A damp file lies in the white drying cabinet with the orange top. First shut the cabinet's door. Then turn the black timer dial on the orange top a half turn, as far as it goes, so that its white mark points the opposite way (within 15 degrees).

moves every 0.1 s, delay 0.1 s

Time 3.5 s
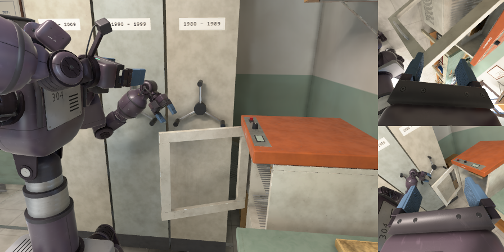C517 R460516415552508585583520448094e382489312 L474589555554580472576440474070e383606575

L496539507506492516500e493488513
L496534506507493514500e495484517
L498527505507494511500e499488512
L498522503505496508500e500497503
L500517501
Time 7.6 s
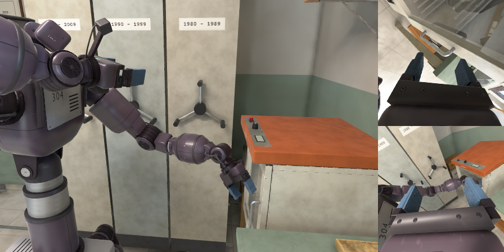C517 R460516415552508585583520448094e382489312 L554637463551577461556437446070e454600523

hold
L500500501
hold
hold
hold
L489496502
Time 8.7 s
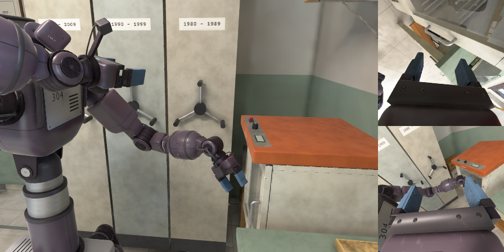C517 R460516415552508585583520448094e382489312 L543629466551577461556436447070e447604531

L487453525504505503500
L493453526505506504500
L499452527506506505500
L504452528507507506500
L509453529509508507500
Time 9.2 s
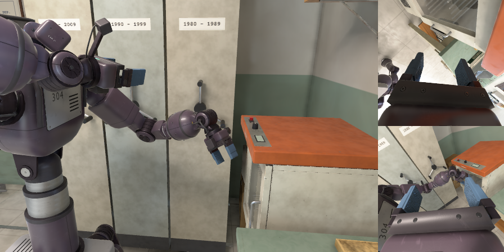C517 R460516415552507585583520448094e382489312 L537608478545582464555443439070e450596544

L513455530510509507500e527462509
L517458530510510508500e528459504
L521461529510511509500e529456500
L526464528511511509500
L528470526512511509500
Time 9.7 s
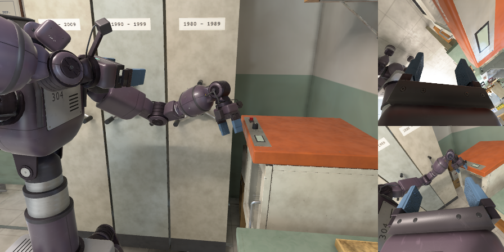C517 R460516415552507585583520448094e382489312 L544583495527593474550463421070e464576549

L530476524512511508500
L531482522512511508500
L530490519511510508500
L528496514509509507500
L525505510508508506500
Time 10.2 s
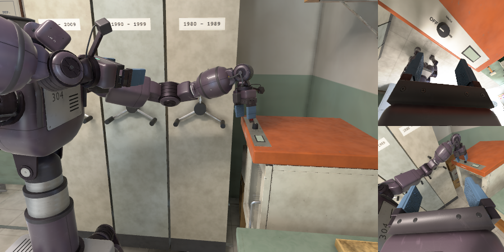C517 R460516415552508585583520448094e382489312 L560572508508599490537488408070e478551540

L521510507506506504500
L516517503504503502500
L512521501503502500500
L508521500
L504517500
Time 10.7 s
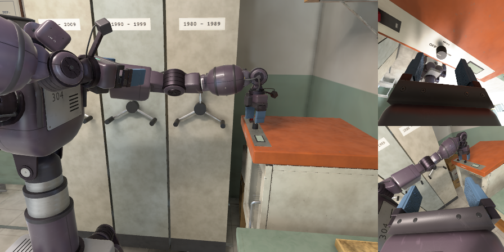C517 R460516415552508585583520448094e382489312 L569576512499600499529499404070e483537522

L501509500
L500504500
hold
hold
L500506499500500500470
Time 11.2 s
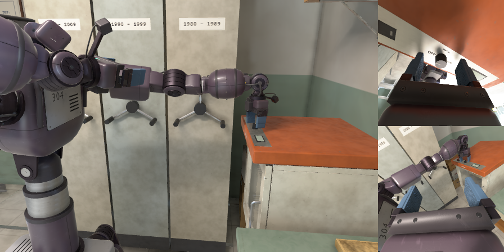C517 R460516415552508585583520448094e382489312 L570581512500600500528500404070e484537519

L500510500500500500460
L500509500500500500460
L501503500500500500460
L500500500500500500460
L500499500500499500469
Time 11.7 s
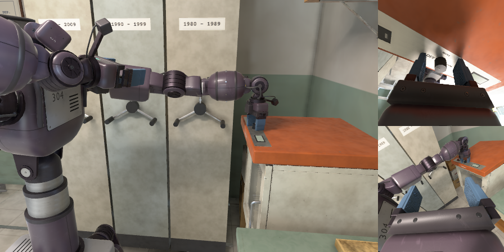C517 R460516415552508585583520448094e382489312 L570584512500600500528500404053e484538518

hold
hold
hold
L501500499500503500496
L501500499500515500500
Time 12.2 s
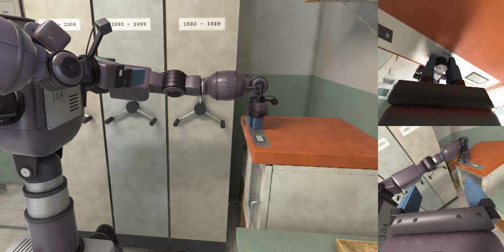C517 R460516415552508585583520448094e382489312 L570584512500600500529500404025e484538518

L501500498500530499500
L501500498499544499500
L501500499499553499500
L501500498499558499500
L501500498499559498500
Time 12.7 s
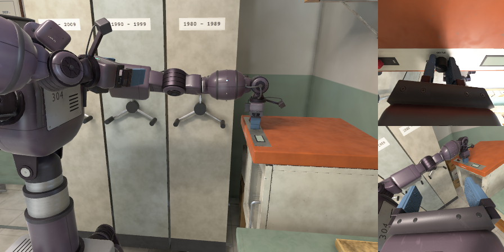C517 R460516415552508585583520448094e382489312 L570584512499600500463500407025e484536516

L501500498499559498500
L501500498499559498500
R500500499 L501500497499559499500
L500500498499559499500
L500500497499559498500
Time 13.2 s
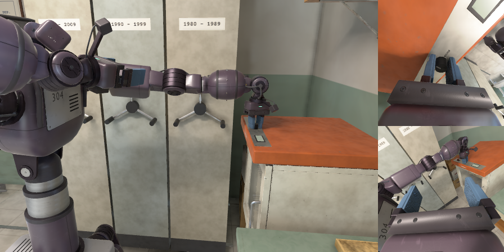C517 R460516415552508585583520448094e382489312 L570584512500600500401500486025e484536517

L500500498499559498500
L500500498499559499500
L500500497499558499500
L500500497499553499500
L499500498499545499500
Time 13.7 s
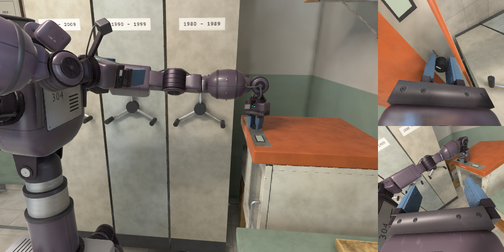C517 R460516415552508585583520448094e382489312 L570584512500600501437499578025e484536517

L499500498499533499500
L499500498499523500500
L499500498499514500500
L500500498499510500500
hold
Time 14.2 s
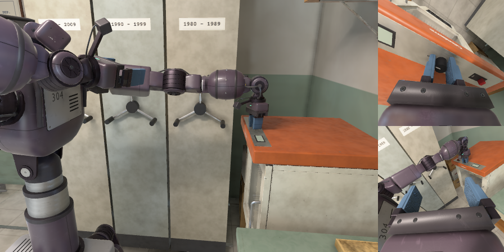C517 R460516415552508585583520448094e382489312 L570584512500600500478500597025e484537519

L500500498500503500500
hold
hold
L500500500500500500500
hold
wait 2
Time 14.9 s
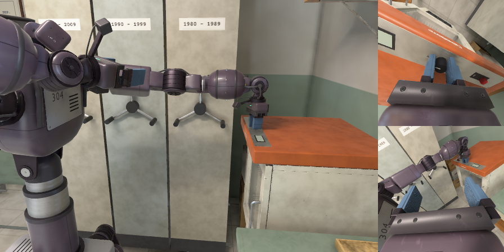C517 R460516415552508585583520448094e382489312 L570584512500600500481500598025e484537519

L500500500500500500513
hold
hold
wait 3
L500499500500500500540
L499487499500501499540
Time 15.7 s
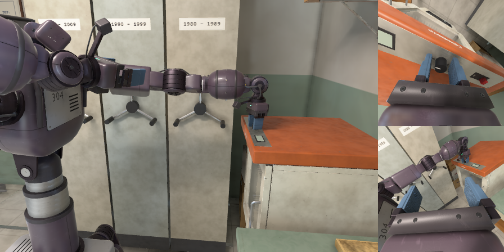C517 R460516415552508585583520448094e382489312 L570584512500600500481500598038e484537519

L498472499500501498540
L496468501500500495527
L495474501500500492500
L494480501500500490500
L493480501499500488500
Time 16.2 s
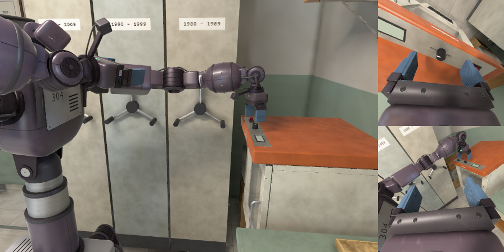C517 R460516415552507585583520448094e382489312 L569574512505600500481501598093e482536532

L488479501499499485500
L483479501500499484500
L478481501500500487500
L480486500499500492500
L489493500499500496500
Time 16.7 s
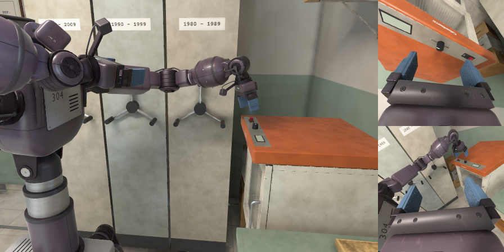C517 R460516415552508585583520448094e382489312 L561563512531595500482506598094e474540554

L497499499
hold
hold
hold
L500500500
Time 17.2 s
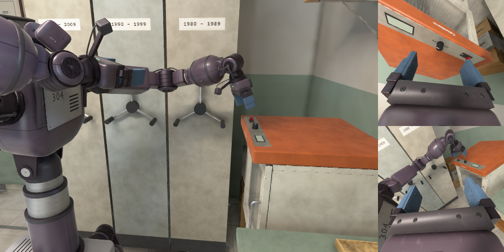C517 R460516415552508585583520448094e382489312 L559561512534594499482507598094e472540558

hold
hold
hold
hold
hold
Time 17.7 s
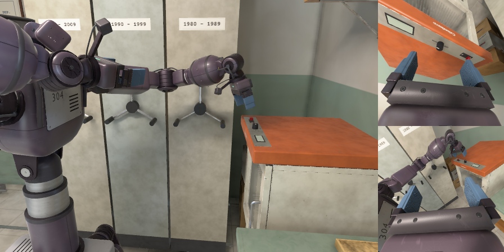C517 R460516415552508585583520448094e382489312 L559561512534594499482507598094e472540558

hold
hold
hold
hold
hold
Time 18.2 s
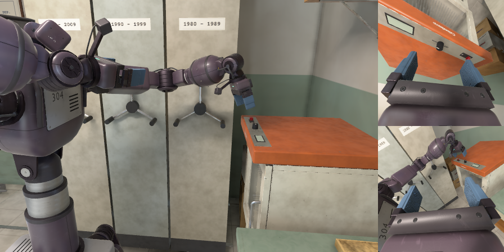C517 R460516415552508585583520448094e382489312 L559561512534594499482507598094e472540558

done
